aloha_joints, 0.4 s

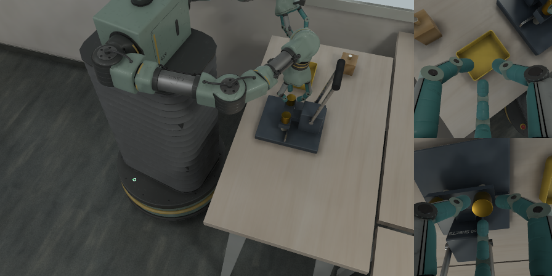R joints 86 -8 -79 64 -139 122 147, 512 115 110, -3 0 -100, 47 88 -2, 40, tips 0 -28 146, 24 14 146, -24 14 147. L joints 19 57 12 134 -146 120 -86, 428 342 166, 56 -28 -78, -1 -94 34, 30, tips 0 23 146, 20 -12 146, -20 -12 146. Torso joints 259. Base. Camera 747 -793 1163, -32 48 -82, 87 49 -5
[0.327, 0.991, 0.205, 2.343, -2.542, 2.092, -1.492, 0.21, 0.000, 0.023, 0.146, 0.020, -0.012, 0.146, -0.020, -0.012, 0.146, 1.499, -0.135, -1.387, 1.122, -2.432, 2.135, 2.562, 0.28, 0.000, -0.028, 0.146, 0.024, 0.014, 0.146, -0.024, 0.014, 0.147, 0.259, 0.000, 0.000, 0.000]

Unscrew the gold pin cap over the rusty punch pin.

[0.326, 0.991, 0.205, 2.343, -2.542, 2.092, -1.493, 0.21, 0.000, 0.023, 0.147, 0.020, -0.012, 0.146, -0.020, -0.012, 0.146, 1.447, -0.132, -1.334, 1.138, -2.521, 2.166, 2.948, 0.07, 0.000, -0.014, 0.141, 0.007, 0.004, 0.138, -0.005, 0.003, 0.138, 0.259, 0.000, 0.000, 0.000]
